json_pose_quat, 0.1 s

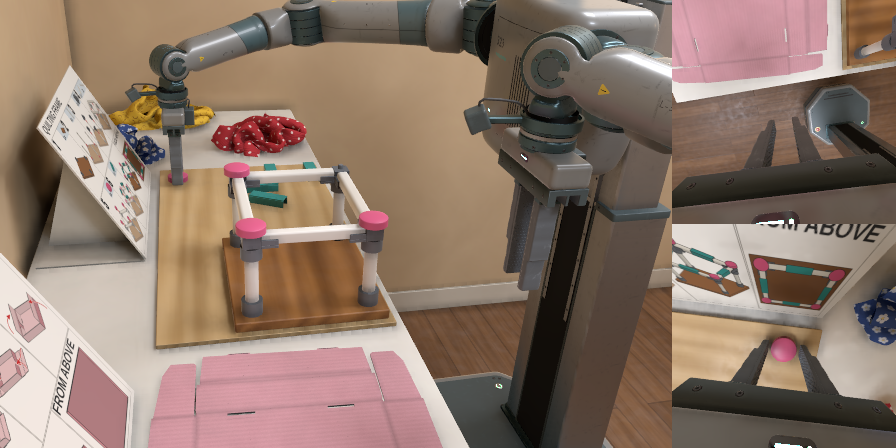R 726 -399 23, 0 -1 -100, -3 -100 1, 56. L 313 449 221, 0 0 -100, -2 -100 0, 31. Base. Camera 714 1100 640, -21 -87 -45, -97 22 4
{"right": {"position": [0.726, -0.399, 0.023], "rotation": [0.003, 1.000, -0.013, 0.000], "gripper": 0.056}, "left": {"position": [0.313, 0.449, 0.221], "rotation": [0.000, 1.000, -0.010, 0.001], "gripper": 0.031}, "base": [0.000, 0.000, 0.000]}

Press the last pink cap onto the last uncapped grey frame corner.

{"right": {"position": [0.726, -0.398, 0.024], "gripper": 0.017}}
